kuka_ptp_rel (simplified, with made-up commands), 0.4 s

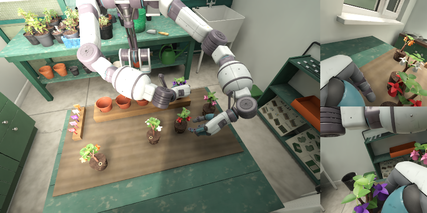R joints 76 -7 -84 56 126 -77 -25, 487 351 124, -77 -7 -64, -8 100 -1, 1, tips 21 42 153, 24 71 155, 9 56 79. L joints 63 49 -54 50 128 -77 -29, 733 411 102, -38 -66 -64, -87 49 1, 22, tips 21 -28 153, 22 -87 155, 9 -54 93. Torso joints 559. Base. Camera 1141 252 733, -64 -2 -76, -1 100 -1

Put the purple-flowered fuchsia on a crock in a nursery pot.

R: GRIP(9.3)
R: SET_thumb({thumb_x 0.5, thumb_y -6.0, thumb_z 0.0})
R: SET_index({index_x -1.2, index_y 8.1, index_z 0.2})
R: SET_middle({middle_x 0.0, middle_y -1.5, middle_z 4.1})
L: GRIP(22.1)
